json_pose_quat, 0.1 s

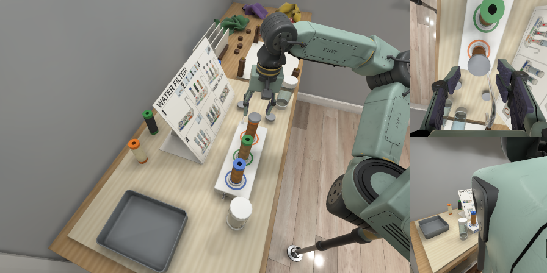R 592 12 211, 0 0 -100, 67 74 0, 60. Base. Camera 299 396 685, 50 -31 -81, -55 -84 -2
{"arm": {"position": [0.592, 0.012, 0.211], "rotation": [0.000, -0.361, -0.933, 0.000], "gripper": 0.060}, "base": [0.000, 0.000, 0.000]}

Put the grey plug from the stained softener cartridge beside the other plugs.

{"arm": {"position": [0.593, 0.013, 0.202], "rotation": [0.000, -0.361, -0.932, -0.001]}}
